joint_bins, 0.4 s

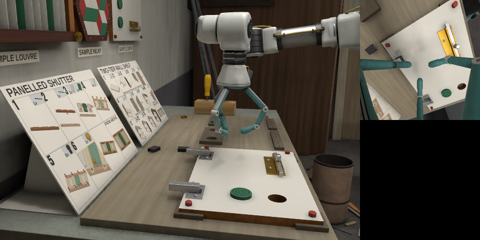R joints 79 47 -74 96 -98 97 135, 526 -183 95, 0 1 -100, -3 100 1, 47, tips 0 -30 168, 26 15 167, -26 15 167. Torso joints 374. Base. Camera 956 596 360, -33 -91 -23, -94 34 1

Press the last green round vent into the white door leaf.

120 174 134 147 133 123 97 68 128 128 128 128 128 128 128 128 128 128 128 128 128
